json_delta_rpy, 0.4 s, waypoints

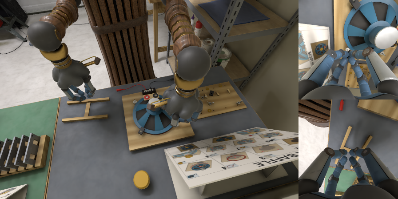R 382 -313 103, 0 0 -100, 76 -64 0, 17, tips 0 -18 179, 18 0 179, 0 18 178, -18 0 179. L 653 13 95, 0 0 -100, -75 -66 0, 13, tips 0 16 176, 12 1 177, 0 -16 177, -11 1 177. Base. Camera 860 -173 621, -53 18 -83, 39 92 -4

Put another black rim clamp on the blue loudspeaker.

{"right": {"position": {"x": -0.1, "y": 0.1, "z": 0.1}, "thumb": {"thumb_x": 0.0, "thumb_y": 0.2, "thumb_z": 0.0}, "index": {"index_x": 0.2, "index_y": 0.0, "index_z": 0.0}, "middle": {"middle_x": -0.1, "middle_y": 0.4, "middle_z": 0.2}, "ring": {"ring_x": -0.4, "ring_y": 0.1, "ring_z": 0.2}}, "left": {"position": {"x": 0.1, "y": 0.7, "z": -10.9}, "rotation": {"roll": 0.0, "pitch": -0.4, "yaw": -0.8}, "grip": 0.00, "thumb": {"thumb_x": 0.0, "thumb_y": -3.1, "thumb_z": -1.9}, "index": {"index_x": -8.1, "index_y": -1.0, "index_z": -4.9}, "middle": {"middle_x": 0.0, "middle_y": 7.0, "middle_z": -4.0}, "ring": {"ring_x": 8.1, "ring_y": -1.0, "ring_z": -4.9}}, "base": {"forward": 0.1, "left": 0.1, "turn_left": 0.0}}
